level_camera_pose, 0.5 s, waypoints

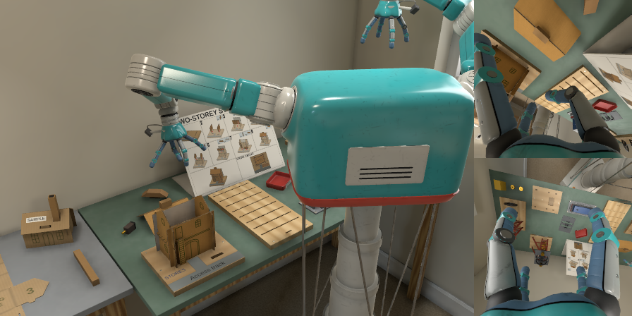R 481 392 1544, 0 100 0, -100 0 -2, 126, tips 0 -73 123, 72 0 123, 0 72 123, -72 0 123. L -209 729 1358, 16 97 -19, -51 25 83, 31, tips 0 -7 114, 97 0 108, 0 -52 123, -95 0 109. Base. Camera 931, -1 47 88, 100 2 0
R620598636500600500400500498126t500500500i500500500m500500500r500500500 L448682589516597481449525583031t500500500i500500500m500500500r500500500 B500500500

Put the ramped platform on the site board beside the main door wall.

L438695587525597497405525517031t500501500i499500500m500500499r499500499 B501500500
